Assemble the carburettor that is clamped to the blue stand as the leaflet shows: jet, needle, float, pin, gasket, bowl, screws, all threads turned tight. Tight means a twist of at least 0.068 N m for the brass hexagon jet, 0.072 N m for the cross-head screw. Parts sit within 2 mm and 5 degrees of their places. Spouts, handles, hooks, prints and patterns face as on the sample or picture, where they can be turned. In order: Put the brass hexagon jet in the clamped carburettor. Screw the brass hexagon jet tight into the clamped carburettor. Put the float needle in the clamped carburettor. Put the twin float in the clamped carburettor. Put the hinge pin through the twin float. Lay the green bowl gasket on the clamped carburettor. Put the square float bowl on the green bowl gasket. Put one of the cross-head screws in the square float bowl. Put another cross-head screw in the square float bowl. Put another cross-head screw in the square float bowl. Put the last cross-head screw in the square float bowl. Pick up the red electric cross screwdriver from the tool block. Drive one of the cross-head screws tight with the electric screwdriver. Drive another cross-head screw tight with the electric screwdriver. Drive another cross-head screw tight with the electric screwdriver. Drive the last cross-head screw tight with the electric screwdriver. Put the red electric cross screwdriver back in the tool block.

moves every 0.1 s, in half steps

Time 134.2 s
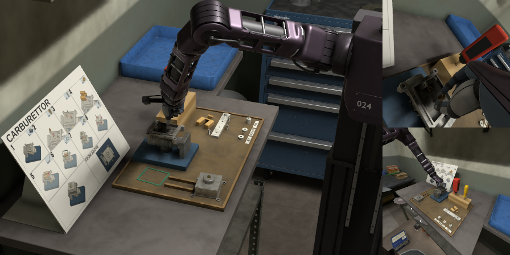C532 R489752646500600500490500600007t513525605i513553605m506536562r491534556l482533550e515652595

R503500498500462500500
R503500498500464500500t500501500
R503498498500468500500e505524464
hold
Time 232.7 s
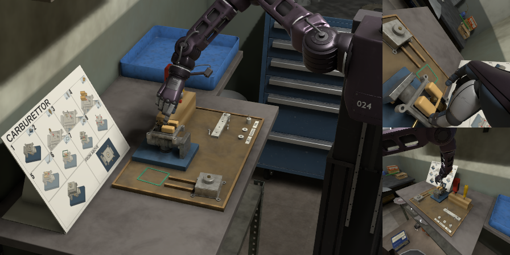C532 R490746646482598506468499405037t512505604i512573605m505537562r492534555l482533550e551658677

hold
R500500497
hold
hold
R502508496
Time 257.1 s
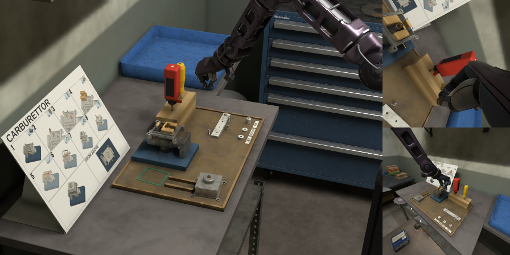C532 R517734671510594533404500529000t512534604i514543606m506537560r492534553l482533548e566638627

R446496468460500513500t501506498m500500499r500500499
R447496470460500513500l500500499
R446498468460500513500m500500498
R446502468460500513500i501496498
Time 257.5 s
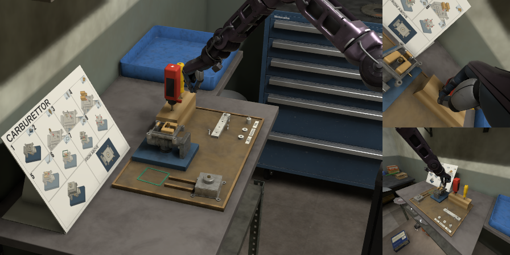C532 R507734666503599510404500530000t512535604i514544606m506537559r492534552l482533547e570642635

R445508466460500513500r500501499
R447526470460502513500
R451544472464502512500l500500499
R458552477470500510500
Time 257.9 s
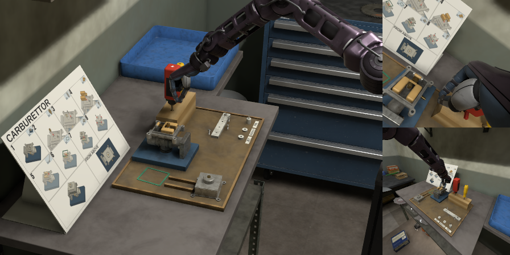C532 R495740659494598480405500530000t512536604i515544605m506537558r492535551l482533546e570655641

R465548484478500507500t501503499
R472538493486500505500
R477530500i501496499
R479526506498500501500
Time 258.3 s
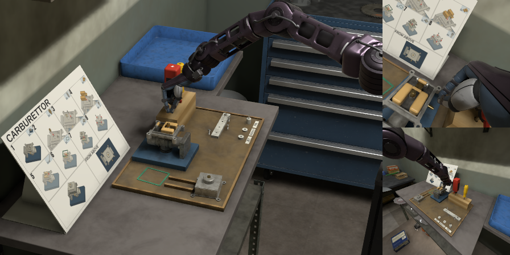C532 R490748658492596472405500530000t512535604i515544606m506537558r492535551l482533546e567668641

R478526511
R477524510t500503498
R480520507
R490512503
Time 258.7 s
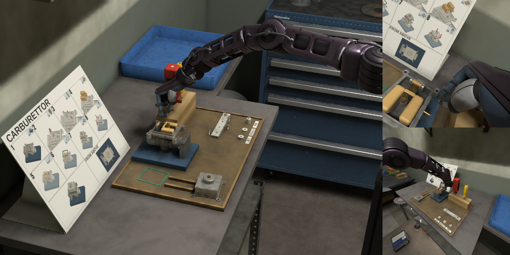C532 R485753660492595471405501530000t512535603i516544606m506537558r492535551l482533546e563679638

hold
R504498499
hold
hold
hold
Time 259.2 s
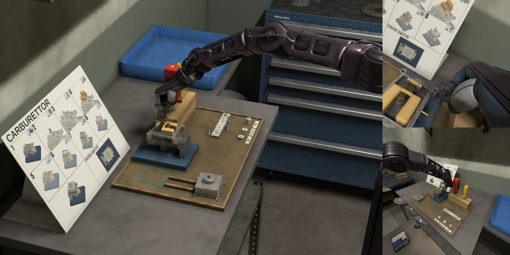C532 R485753661492596472405501530000t512535603i516544606m506537558r492535551l482533546e564682639

hold
hold
R505496494
hold
hold
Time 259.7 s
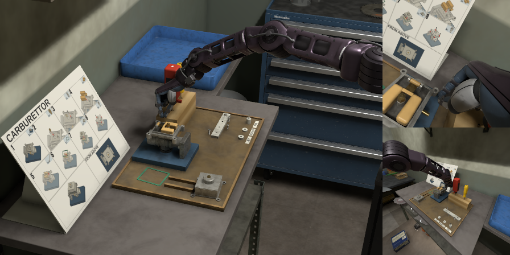C532 R485753661492596472405500530000t512535603i516544606m506537558r492535551l482533546e564681639

hold
R514486489
R526474481
R536460478
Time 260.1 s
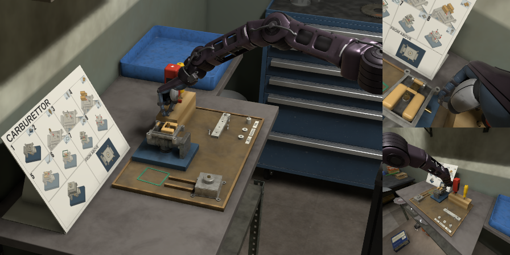C532 R488750659492596472405501530000t512535603i516544606m506537558r492535551l482533546e566676641

R538456477503500500500
R536452488509502496500t501500500i499499500m500500501r500499501l501500501
R534450499517502492500t500494501i499505501m500500503r500500502l500500502
R537446510526504488500t500490501i499510501m500500504l500500503
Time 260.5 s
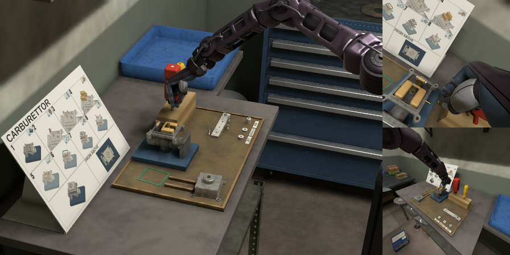C532 R495741658494598480405501532000t512532604i515545606m506537560r492535552l482533547e570661642

R544444515534504485500i499509500m500500504r500500502
R549458518537504482500i498507499
R548474521540504483500t500498500r500500502l500500501
R548492521540506483500
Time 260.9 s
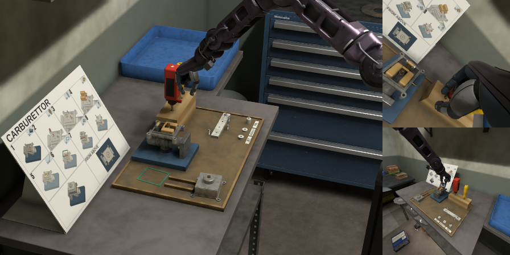C532 R503734662504600501406503534007t512525604i513552606m506537563r492534554l482533549e568644633

R548498524540506483500t501501500r500500501
R550502523538504481500t500501500r500499501l501500501
R548500521538504481500
R548500521540506483500e454504429
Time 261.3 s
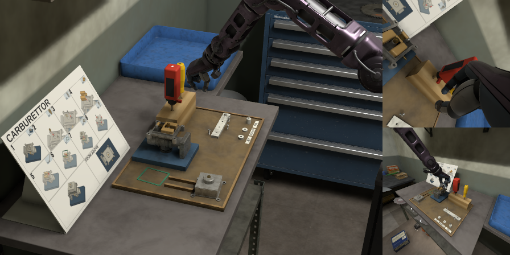C532 R513734669517594529408505539006t512526604i513553605m506537563r492534556l482533550e560639620

R548500521540506483500e453516430
R548502524538506481500
R548502524538504481500
R548504524540504483500t500501500
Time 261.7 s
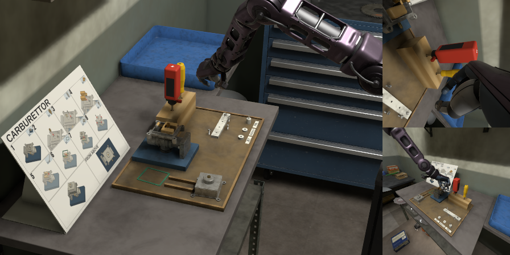C532 R523734674529581551410505543006t512526604i513553605m506537563r492534556l482533550e551643607

R550502523540504483500
R550502523540506483500
R549502526538506481500
R549504526540504483500
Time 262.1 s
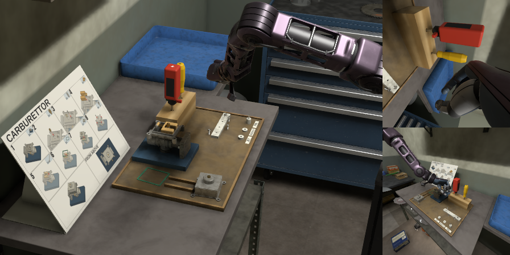C532 R532734680540561568412504548005t512527604i513553605m506537563r492534556l482533550e544653597

R550504527540504483500e485552494
R550502527540504483500e494540515
R550504527537506482500e499534528
R552510526534500485500e500540533
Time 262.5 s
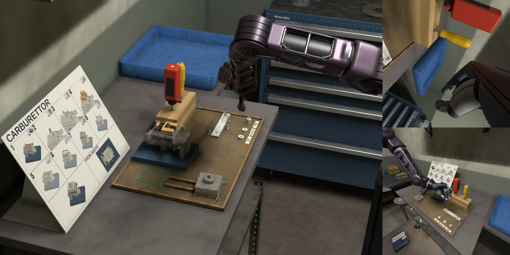C532 R542735685548537580414501551005t512527604i513553605m506537563r492534556l482533550e542662598

R550524523527492490500
R544558519515482494500
R540594517506476498500
R535612516500472500500
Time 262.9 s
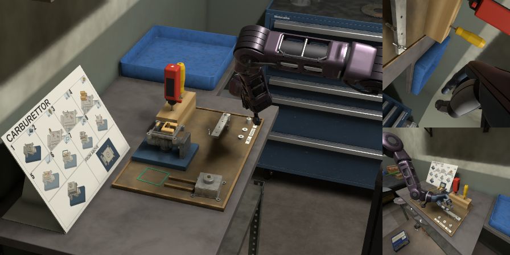C532 R549744689541527587409500542005t512527604i513553605m506537563r492534556l482533550e544673609

R531610514498474501500
R524594509498480501500
R518576504500486500500
R510558500
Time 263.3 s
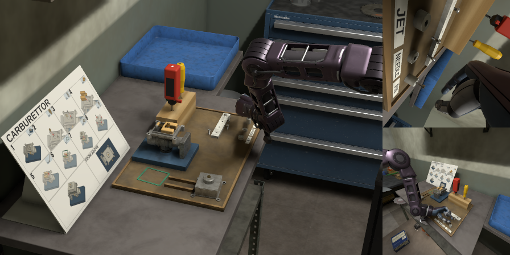C532 R554765692528527592404500529005t512527604i513553605m506537563r492534556l482533550e551688622

R504544499
R502522499
R500508497
hold
hold
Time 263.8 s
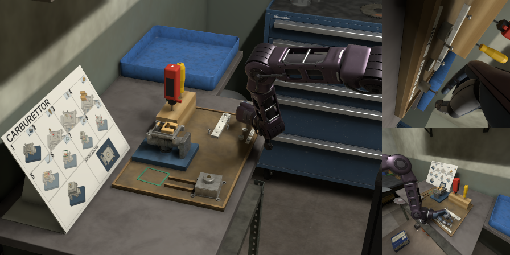C532 R554769692527528592404500528005t512527604i513553605m506537563r492534556l482533550e554693624

hold
hold
hold
R499498498
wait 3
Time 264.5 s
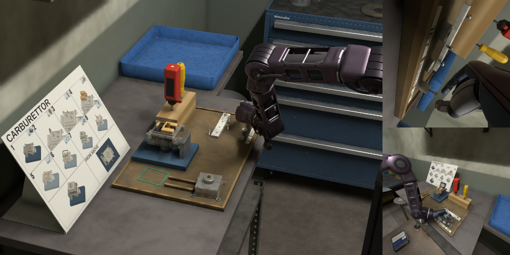C532 R553769693527528592404500528005t512527604i513553605m506537563r492534556l482533550e554693624

R502504499
R500510500
R500514500500498503500
R500512500
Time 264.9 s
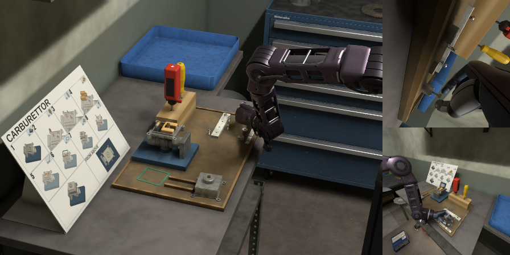C532 R553771693527528592404500528005t512527604i513553605m506537563r492534556l482533550e555694625

R500508497
hold
hold
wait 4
Rt500503500i500496500
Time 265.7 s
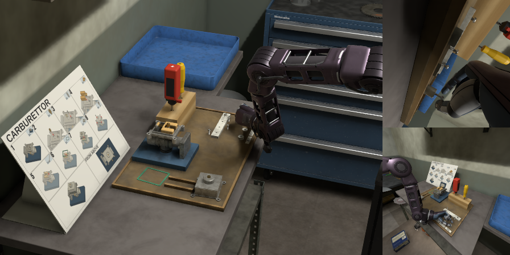C532 R553772693526528592404499528005t512527604i513553605m506537563r492534556l482533550e555695626

hold
Rt500503500
Rt500503500i501496500
Rt500503500i501496500
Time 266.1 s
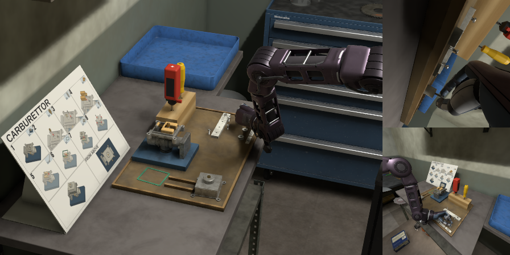C532 R553772693526528592404499528000t513530604i513548606m506537563r492534556l482533550e555695626

Rt500503500i501496500
Rt501500500
Rt501504499i501494498m500500499r500500499l500500499
Rt501509497i501490496m500500497r500500497l500500498
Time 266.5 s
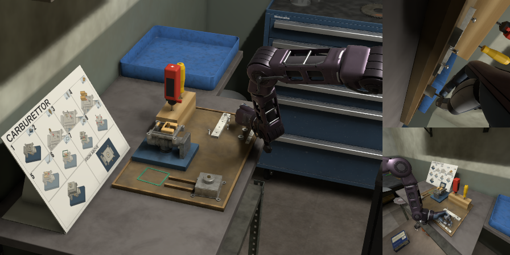C532 R553772693526528592404499528000t513531605i514546606m506537562r492534555l482533550e555695626

Rt501510496
Rt501511496m500500497l501500498
Rm500500497r500500498l501500498
R502498496t500508498i501493498r500500498
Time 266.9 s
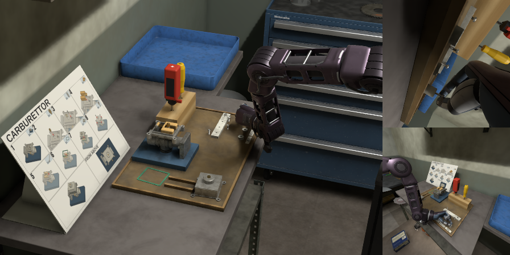C532 R553772693526528592404499528000t513532604i514545605m506537558r492534552l483533547e555695626

Rt501507498i501494498m500500497r500500498l500500498
Rt501508498i501493498r500500498l500500498
Rt501504498i501495498m500500497
Rt501506498i501494498r500501499l500501499
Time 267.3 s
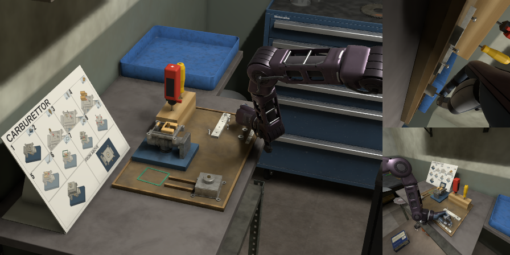C532 R553772693526528592404499528000t512532604i514545605m506537555r492534550l482533545e555695626

Rt500503499i500497499m500500499
Rt500501500i500500501m500500501r500500501l500500501
Rt500498500i500502500
Rt500496500i499504500
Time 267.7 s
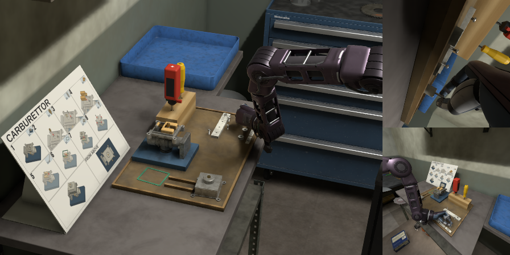C532 R553772693526528592404499528000t512531604i513547606m506537555r492534551l482534546e555695626

R500498497m500500501
hold
Ri500503499m500499502r500500502l500500501
Rm500500504r499500503
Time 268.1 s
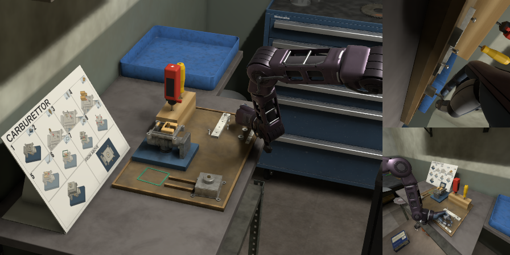C532 R553772693526528592404499527003t512528604i513550605m506536557r492534552l482533547e555695626

Ri500502500m500500504l500500502
Rm500500504r500500502
Rr500500502
Rl500500501
Rl500500501
Rl500500501
hold
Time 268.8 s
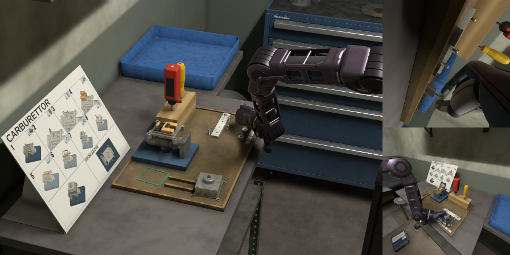C532 R553772693526528592404499528004t512528604i513552606m506536562r492534555l482533549e555695626

hold
hold
R501496494
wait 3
Rt500504500i500494500l501499501
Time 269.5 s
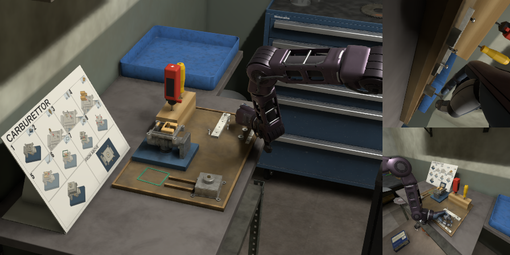C532 R553772693526528592404499528004t512528604i513552606m506536562r492534555l482533549e555695625

hold
Ri501493500
Rt500504500i501494499
Rt501502499
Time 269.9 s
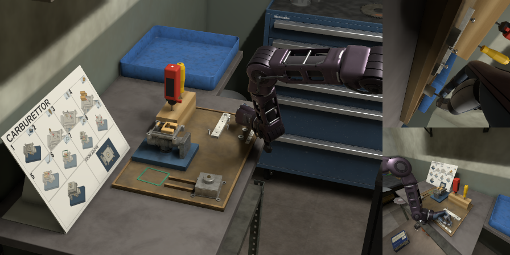C532 R553772693526528592404499528000t512530605i514546606m506536562r492533555l482532550e555695625

Rt501507498i501492497m500500499r500501499l500501499
Rt502510496i502490496m500500497r500500497l500500498
Rt501510497
Rt501511496i502490496m500500497l501500498
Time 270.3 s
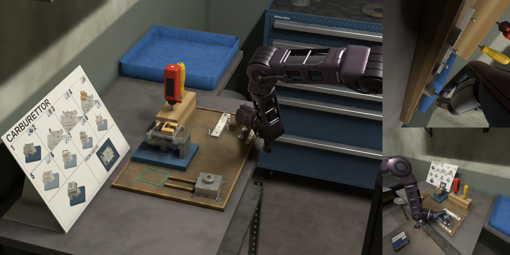C532 R553772693526528592404499528000t513531604i514545606m506536560r492534553l482533549e555695625

Rt501510497m500500497r500500498l501500498
Rr500500498
Rt501509497i501489496m500500497r500500498l500500498
hold
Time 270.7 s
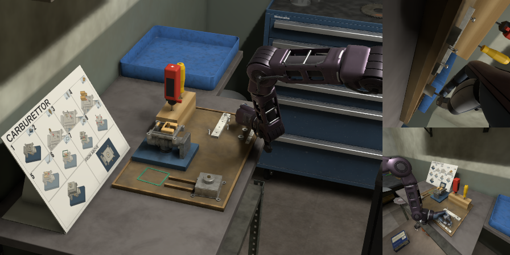C532 R553772693526528592404499528000t513532604i514545606m506536556r492533551l483533546e555695625

Rm500500497r500500498l500500498
Rt501506498i501492497
R502498499t501504499i501495498m500501499r500501499l500501499
Rm500501501
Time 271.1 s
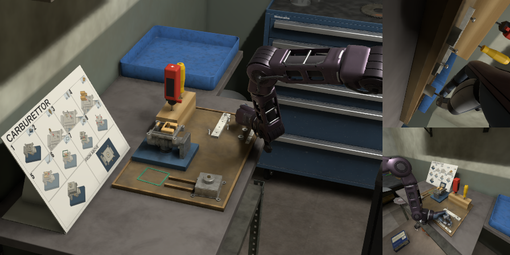C532 R553772693526528592404499528000t513531604i514545606m506537554r492534549l482533544e555695625

Rm500500502r500502501l500501501
Rm500500502
hold
hold
R502496496
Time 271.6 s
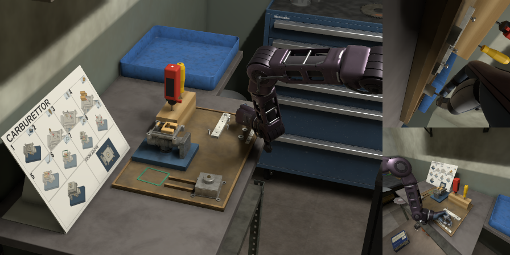C532 R553772693526528592404499527000t513531604i514545605m506537556r492535550l482534545e555695626

R502494496
R500492497
R500492497
R500492497
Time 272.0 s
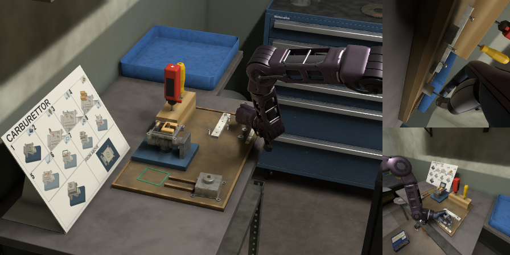C532 R553771693526528592404499527000t513531604i514545605m506537556r492535550l482534546e555694625

R503492498
R502490499
hold
R500494497
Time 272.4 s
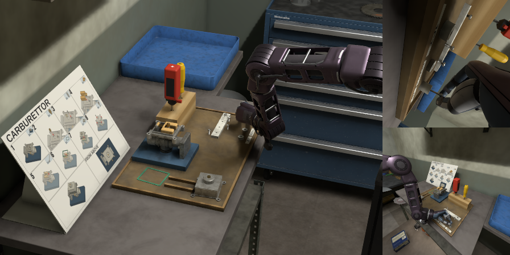C532 R554770693526528592404499527000t513532604i514545605m506537556r492535550l482534546e554693625

hold
hold
hold
hold
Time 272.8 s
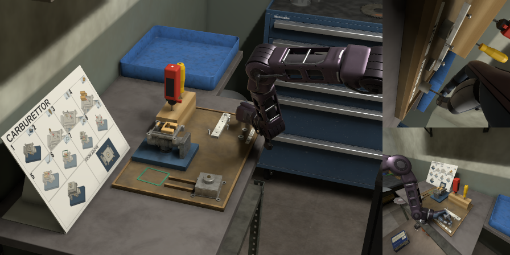C532 R554769693526528592404499528000t513532604i514544605m506537556r492535550l482534546e554693625

hold
R501498494
hold
hold
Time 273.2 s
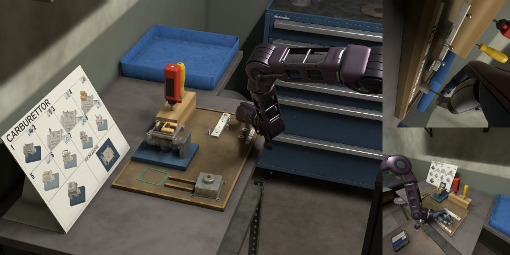C532 R554769693526528592404499528000t513532604i514544605m506537556r492535550l482534546e554693625

hold
R501502494t500506498i501495499
R501504494t500507498i501494499r499500499
R501506494i501493498m500500499l500500499
R502506496t502508497i501491496m500500498r500500498l500501498
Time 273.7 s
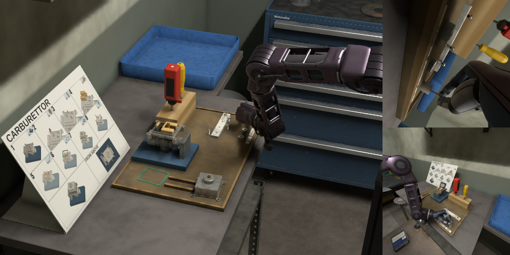C532 R554770693526528592404499527000t511533604i514545606m506537556r492535550l482534545e555694625

R502508496t503508497i501490496
R501508494m500500498r500501498
Rl500500499
hold
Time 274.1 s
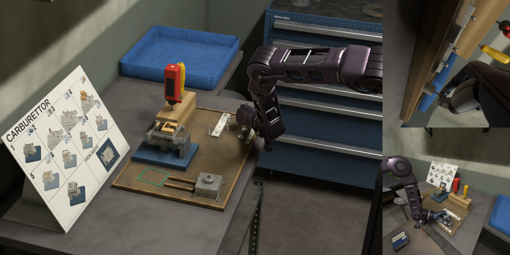C532 R554772693526528592404499528000t511533604i514543605m506537553r492536548l482535543e555695626

hold
R502498496t504509497i501493497m500501499
hold
hold
